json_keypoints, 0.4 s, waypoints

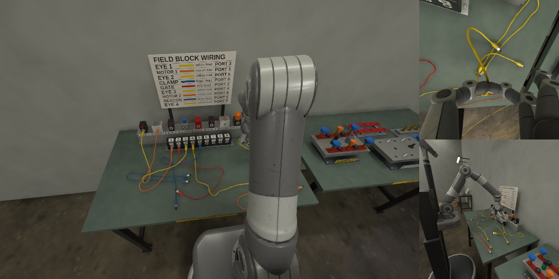R 556 -167 172, -5 -25 -97, 13 -96 24, 0, tips 0 -12 159, 30 95 176, 0 6 161, -30 95 176. Base. Head -8 47. Camera 19 145 815, 67 -9 -73, -14 -99 0
{"arm": {"points": [561.8, -137.5, 287.9, 554.7, -157.3, 169.3, 557.3, -176.5, 174.1], "thumb": [0.0, -12.4, 159.1], "index": [30.3, 94.7, 176.1], "middle": [0.0, 6.3, 161.3], "ring": [-30.3, 94.6, 176.2]}, "base": [0.0, 0.0, 0.000], "head": [-0.138, 0.822]}

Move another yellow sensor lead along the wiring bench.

{"arm": {"points": [566.4, -40.6, 168.6, 557.3, -56.7, 49.6, 559.5, -76.4, 53.8], "thumb": [0.0, 3.2, 147.8], "index": [30.3, 94.6, 176.1], "middle": [0.0, -17.6, 143.8], "ring": [-30.3, 94.9, 176.7]}}
